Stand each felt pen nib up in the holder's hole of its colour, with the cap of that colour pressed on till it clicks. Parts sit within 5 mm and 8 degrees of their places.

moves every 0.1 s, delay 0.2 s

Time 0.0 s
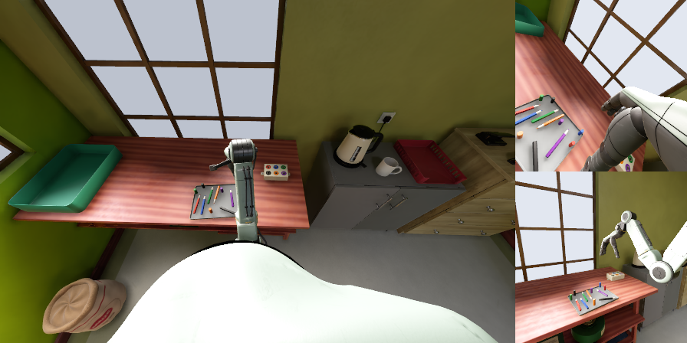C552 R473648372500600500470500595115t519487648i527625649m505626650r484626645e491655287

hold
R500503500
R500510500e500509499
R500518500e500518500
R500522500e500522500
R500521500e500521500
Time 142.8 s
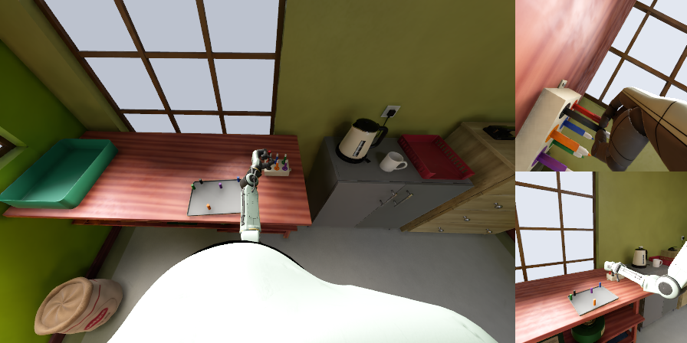C552 R518679420582518554445501584000t523542628i525567631m508553578r487551569e493659278

R500500499
hold
hold
R499505498502501498500
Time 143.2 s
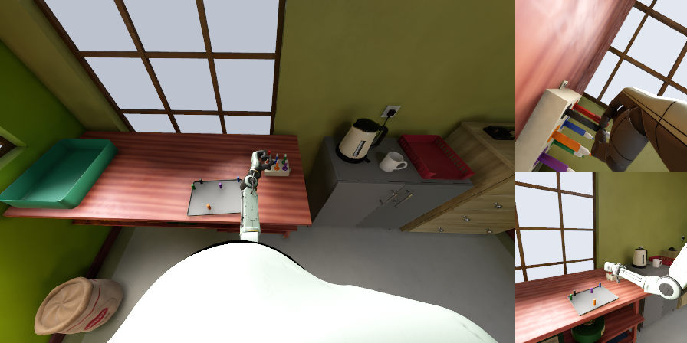C552 R518680419582516554445500584000t523542628i525567631m508553578r487551569e493659278

R498511496504500497500
R497514496504500497500
R498513497503500498500
R499510499
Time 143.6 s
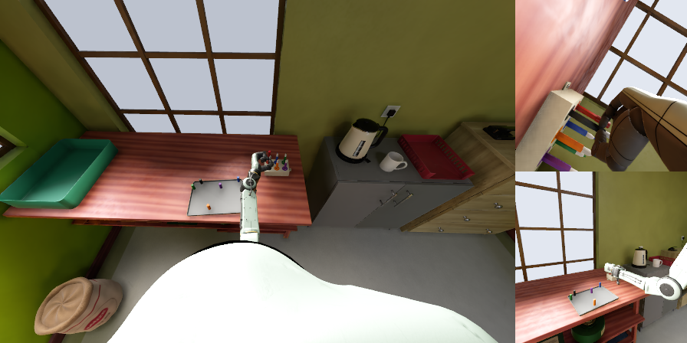C552 R518683418583512555445498584000t523542628i525567631m508553578r487551569e492659277

R500507499501500500500i500497498
R500504499t500501500i500499500
Rt500499500i500501500
R500501500
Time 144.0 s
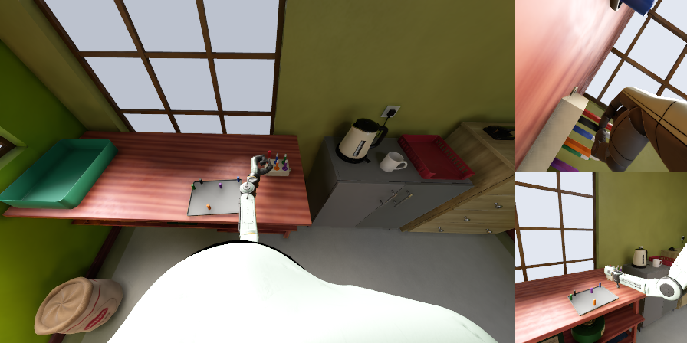C552 R517687418583509555445497584000t523542628i525567631m508553578r487551569e492659277

Rt500499500i500501500
Rt500498500i500502500
Rt500495500i499507500m500499505r500499505
Rt500493501i499509499m500499508r500499507
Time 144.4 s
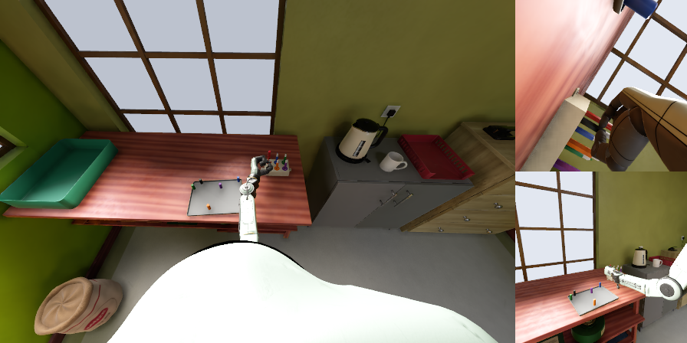C552 R517687417583510555445497584001t523541628i525568631m508553578r487551569e492659277

Rt500495500m500499509r500498508
Rt500499500m500500506r500499505
Rm500500504r500499503
Rr500500502
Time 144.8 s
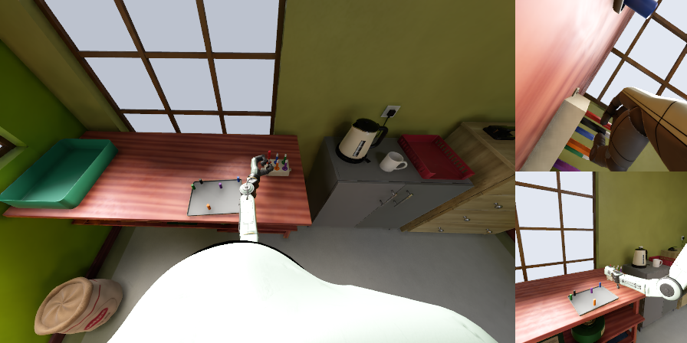C552 R517687417583510555445497584011t523534629i524577630m508552586r487549577e492659277

hold
hold
hold
hold
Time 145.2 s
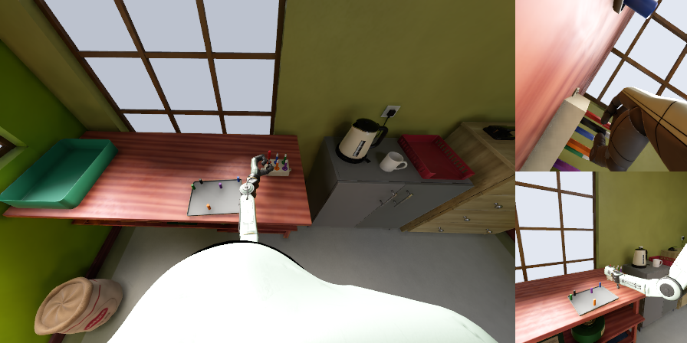C552 R517687417583510555445497584010t523535628i524578630m508552589r487548580e492659277

hold
hold
hold
hold
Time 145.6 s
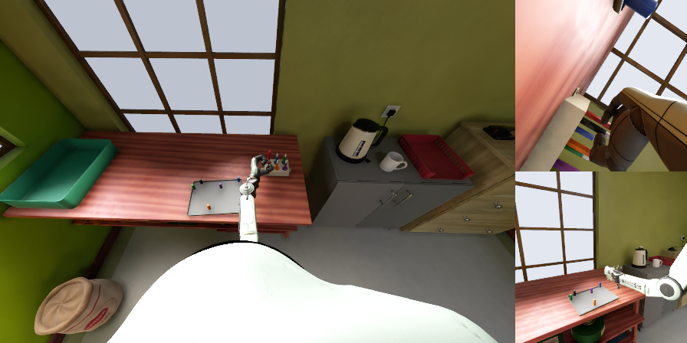C552 R517687417583510555445497584010t523535628i524578630m508552589r487548580e492659277

hold
hold
hold
hold
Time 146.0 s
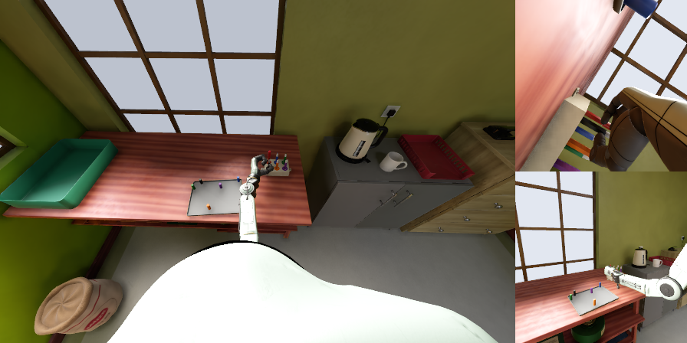C552 R517687417583510555445497584010t523535628i524578630m508552589r487548580e492659277

hold
hold
R492494495500500501500
R483490490499501503500
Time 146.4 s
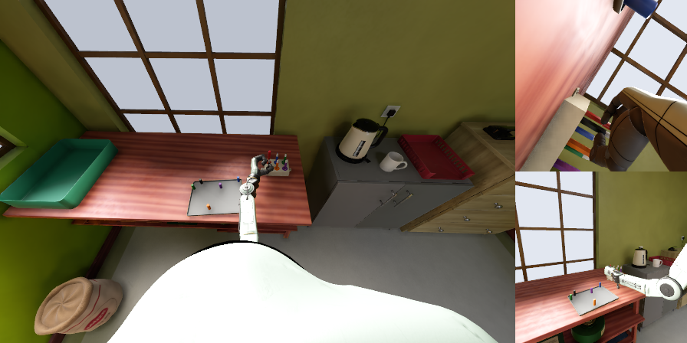C552 R517687417583510555445497584010t523535628i524578630m508552589r487548580e492659277

R482490489497502507500
R485492491496503510500
R486494494495503511500
R486495495494503512500
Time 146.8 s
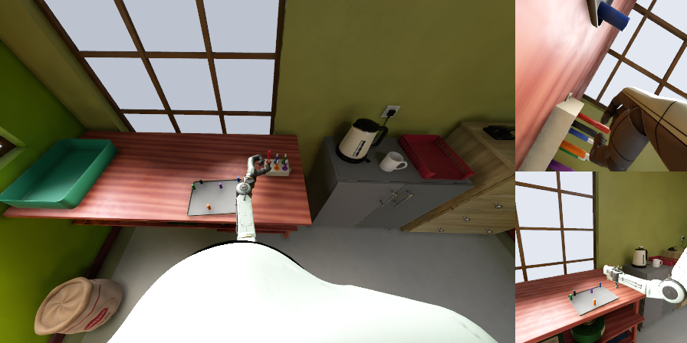C552 R510683413583520552448494585010t523535628i524578630m508552589r487548580e491660273

R486496495495503511500
R490497496496502508500
R494498497497501506500
R497498499
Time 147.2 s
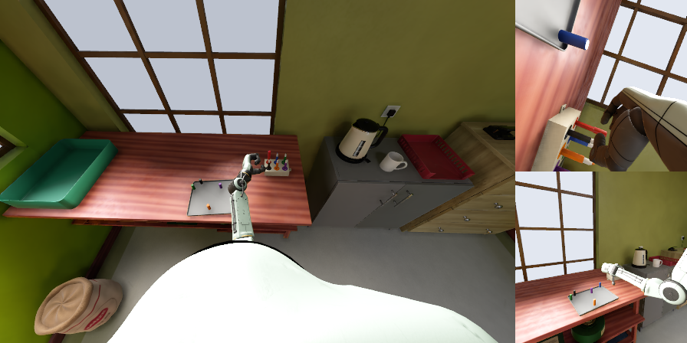C552 R505683411581535547452493587010t523535628i524578630m508552589r487548580e489660273

hold
hold
R499500500
hold
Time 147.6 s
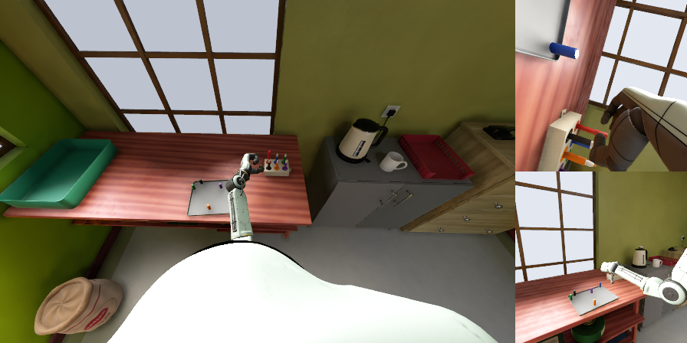C552 R504682410580539546453493588010t523535628i524578630m508552589r487548580e489660273

R500500500
Ri500500501
Rt500496506i498507509
Rt500484517i496523518
Rt499466520i496538517
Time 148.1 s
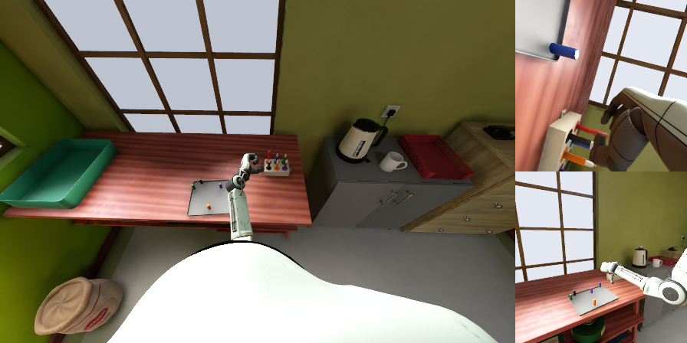C552 R504682410580539546453493588015t523533632i522582637m508552589r487548580e489660273

Rt500459512i498534508
Rt499471503i500523499
Rt498486498
Rt497494498
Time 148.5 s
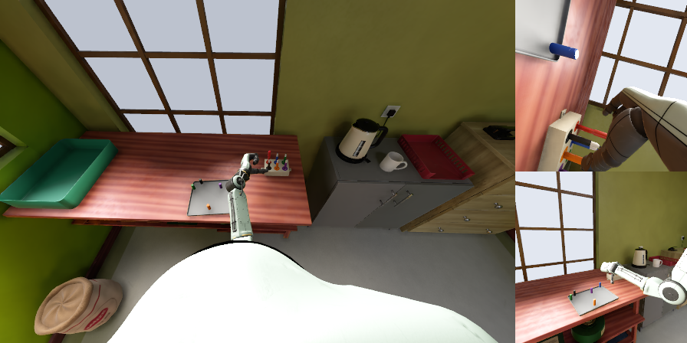C552 R504682410580539546453493588077t522491649i519623649m508552589r487548580e489660273

Rt498496499
hold
R499499500499500502500t500508501i500491502
R496495499497500505500t500513501i500488502
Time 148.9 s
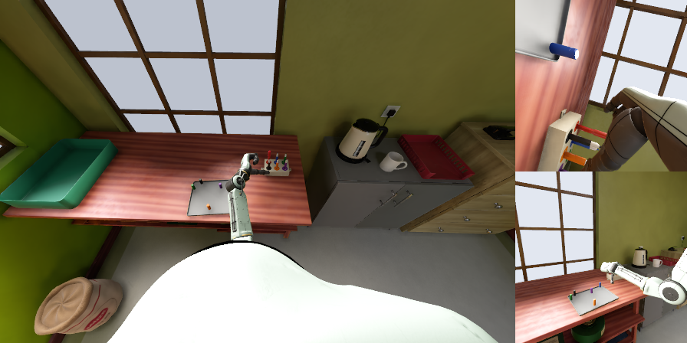C552 R504682410580539546453493588083t519487647i519625648m508552589r487548580e489660273

R493492497496500508500t500512501i500486502
R488494495494500511500t500509500i500488500
R484496495492500513500t500509500i500489500
R483497495491500513500t500510500i500490500
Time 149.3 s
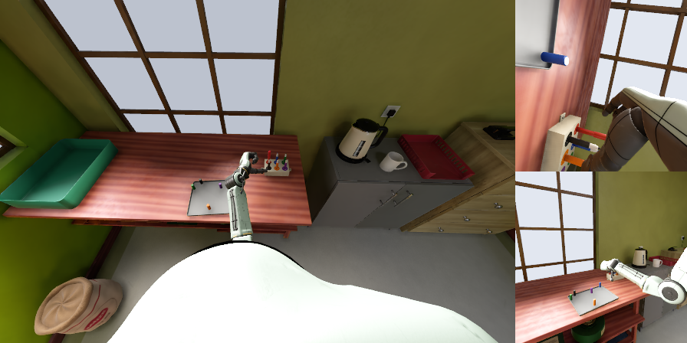C552 R500680409575551543454493588061t519500649i519609650m508552589r487548580e489660274

R484498495491500514500t500511500i500490500
R484499495492499514500t500511500i500490500
R484500495492499514500t500511500i500489500
R484501495491500514500t500510500i500489500
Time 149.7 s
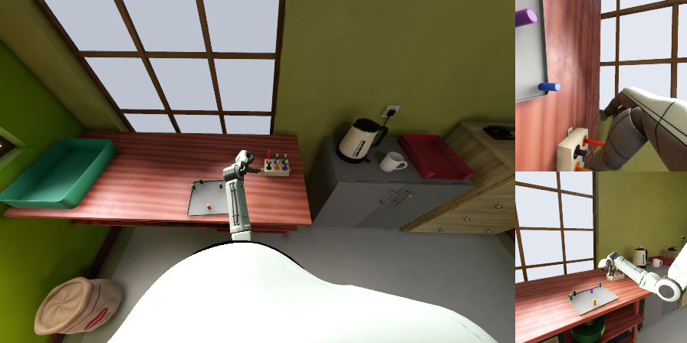C552 R492680407562570536454495589042t519513649i519596650m508552589r487548580e489659278

R485502495491500514500t500510500i500489500
R485502496492500514500t500510500i500494500
R485503495492500514500t500510500i501494500
R485504495491499514500t500499500
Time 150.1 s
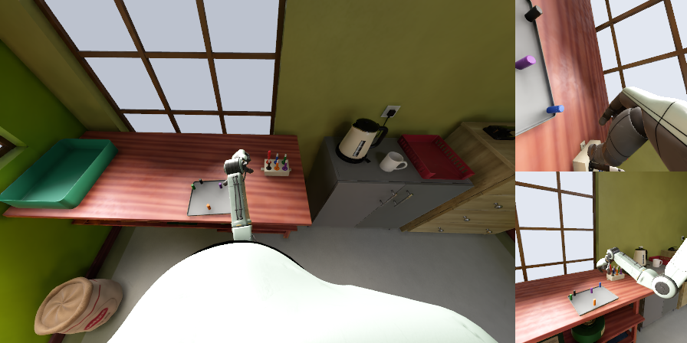C552 R483682404543587525455496589021t519527649i520583650m508552589r487548580e489657282

R486505496491499514500t500502499i501491499m500500498r500500498
R487506496492500514500t500501500i500498500m500500501r500500501
R487507496492500514500t500504500r500500501
R487509496492500514500t500504500r500500501
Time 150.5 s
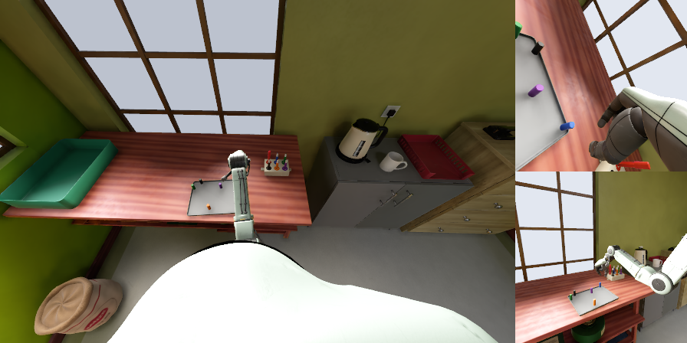C552 R477685401526595515455498589016t519530648i521577650m508552588r487548579e490655286

R489511496492500513500t500502499i500498499m499500500
R493511498493499512500t500502500i499500500
R496509499495499510500i500501500
R499507500497500506500
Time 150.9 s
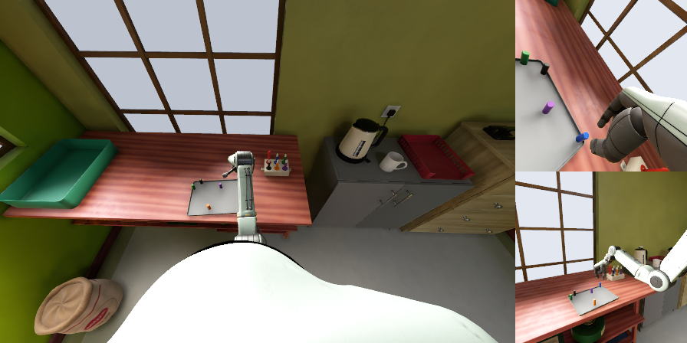C552 R471689399506600504454499589013t519533648i521577650m508552590r487548580e492654290

R500505500498500503500
hold
R500501500
hold
